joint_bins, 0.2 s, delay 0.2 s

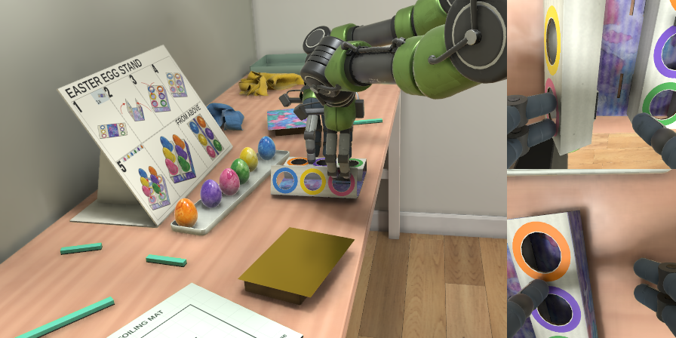R joints 21 1 75 48 -97 66, 425 -236 36, 1 20 -98, 0 -98 -20, 70, tips 0 -44 146, 12 42 147, -12 42 147. L joints -42 -3 85 42 -53 116, 342 -117 60, 1 -14 -99, 2 -99 14, 59, tips 0 41 141, 12 -35 141, -12 -35 141. Torso joints 771. Base. Camera 141 859 462, 34 -86 -37, -94 -33 -9

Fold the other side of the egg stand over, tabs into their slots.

128 128 128 128 128 128 138 128 128 128 128 128 128 128 128 128 124 132 125 125 129 133 129 128 128 128 128 127 128 128 127 128 128 128 128 128
